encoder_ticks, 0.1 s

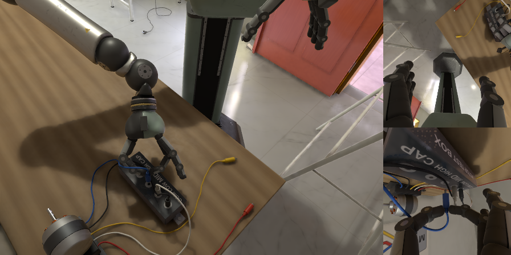R joints 74 67 -100 127 -16 -54 15, 589 -243 91, 82 6 -57, -8 100 0, 6, tips 0 -14 130, 23 77 145, 0 10 131, -23 77 146. L joints 145 18 -108 112 -71 48 -86, 409 43 346, 0 0 -100, 0 -100 0, 126, tips 0 76 145, 23 -74 147, 0 -74 147, -23 -74 147. Torso joints 686. Base. Camera 878 -200 634, -61 10 -78, 7 100 7
2893,2814,908,3492,1865,1435,2219,6,0,-14,130,23,77,145,0,10,131,-23,77,146,3693,2258,824,3322,1245,2594,1067,126,0,76,145,23,-74,147,0,-74,147,-23,-74,147,686,0,0,2048

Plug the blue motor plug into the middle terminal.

2886,2819,900,3489,1897,1436,2187,0,0,-5,124,23,77,145,0,-4,122,-23,77,146,3693,2258,824,3322,1245,2594,1067,126,0,76,145,23,-74,147,0,-74,147,-23,-74,147,686,0,0,2048
